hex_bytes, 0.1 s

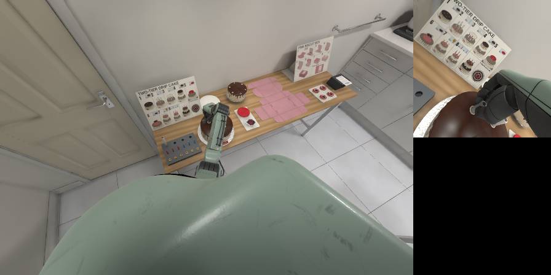R 16 822 627, 3 100 7, -41 -5 91, 7, tips 19 42 149, 31 66 149, 8 70 150, -14 50 73. Base. Head -44 60. Camera 1751, 0 87 50, 100 0 0

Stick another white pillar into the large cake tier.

800800800800800800FFF8057F0807800800800800800800800800800800800800800800
